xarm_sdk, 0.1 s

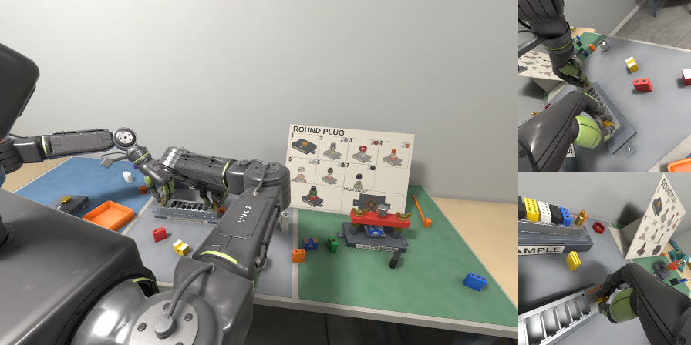R 515 43 945, 0 1 -100, 81 -58 0, 5, tips 10 36 124, 23 53 124, 6 59 126, -10 40 59, -21 40 54. L 471 214 945, 0 -1 -100, -7 100 -1, 4, tips 20 -38 124, 24 -60 127, 5 -54 124, -10 -42 57, -22 -40 52. Base. Camera -27 -326 1463, 79 31 -52, 37 -93 2
right.set_servo_cartesian([515.4, 42.7, 945.3, -179.7, -0.3, 54.4])
right.set_gripper_position(47)
right.move_thumb(10.0, 35.6, 123.6)
right.move_index(23.3, 52.7, 124.2)
right.move_middle(6.1, 59.2, 125.7)
right.move_ring(-9.8, 40.1, 59.3)
right.move_little(-21.2, 40.0, 53.5)
left.set_servo_cartesian([470.8, 213.7, 945.4, -179.7, 0.2, -176.0])
left.set_gripper_position(33)
left.move_thumb(20.4, -38.1, 123.7)
left.move_index(23.7, -60.1, 126.7)
left.move_middle(5.0, -53.6, 124.0)
left.move_ring(-9.9, -41.8, 57.0)
left.move_little(-21.5, -40.4, 52.0)
base.move(0.0, 0.0, 0.0)

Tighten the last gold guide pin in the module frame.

right.set_servo_cartesian([515.3, 41.7, 946.0, -179.7, -0.2, 37.2])
right.set_gripper_position(0)
right.move_thumb(20.1, 59.6, 114.2)
right.move_index(21.3, 44.5, 120.4)
right.move_middle(5.2, 44.0, 118.1)
right.move_ring(-9.8, 41.2, 57.2)
right.move_little(-21.0, 40.6, 52.1)
left.set_servo_cartesian([470.1, 213.1, 945.9, -180.2, 0.3, -193.5])
left.set_gripper_position(0)
left.move_thumb(13.9, -56.5, 116.3)
left.move_index(21.0, -41.5, 119.7)
left.move_middle(5.7, -49.7, 121.8)
left.move_ring(-9.9, -42.7, 55.5)
left.move_little(-21.2, -40.5, 51.6)
base.move(-0.1, -0.1, 0.0)
